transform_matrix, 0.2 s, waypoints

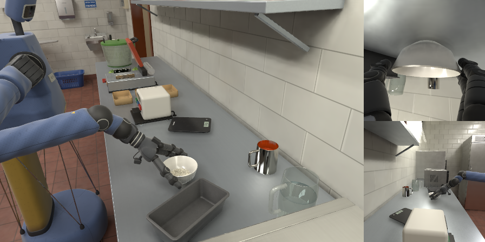R 625 -792 51, 70 -30 -64, 38 92 -1, 152, tips 0 -89 177, 15 87 179, -15 87 179. Camera 401 -1579 639, 27 86 -43, 95 -31 -4
matrix: -0.597 0.385 0.704 0.625 0.244 0.923 -0.297 -0.792 -0.764 -0.006 -0.645 0.051; gripper: 0.152; thumb: 0.000 -0.089 0.177; index: 0.015 0.087 0.179; middle: -0.015 0.087 0.179

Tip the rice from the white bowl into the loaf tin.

matrix: -0.597 0.385 0.704 0.625 0.244 0.923 -0.297 -0.792 -0.764 -0.006 -0.645 0.050; gripper: 0.141; thumb: 0.000 -0.084 0.177; index: 0.015 0.081 0.178; middle: -0.015 0.081 0.178
